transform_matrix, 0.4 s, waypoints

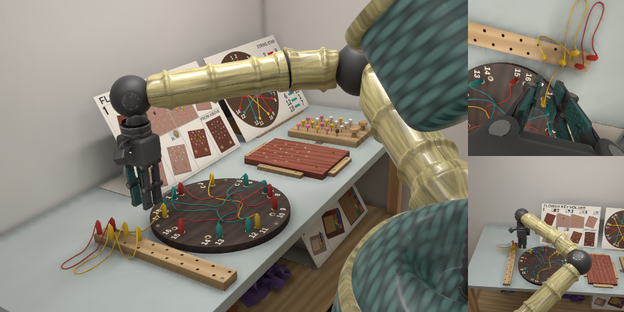R 776 -267 97, -1 0 -100, 100 -4 -1, 23. Camera -7 452 618, 55 -74 -39, -82 -57 -6
matrix: 0.044 0.999 -0.006 0.776 0.999 -0.044 -0.003 -0.267 -0.003 -0.005 -1.000 0.097; gripper: 0.023

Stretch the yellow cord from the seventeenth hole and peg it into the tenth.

matrix: 0.093 0.996 -0.005 0.760 0.996 -0.093 -0.004 -0.192 -0.004 -0.005 -1.000 0.086
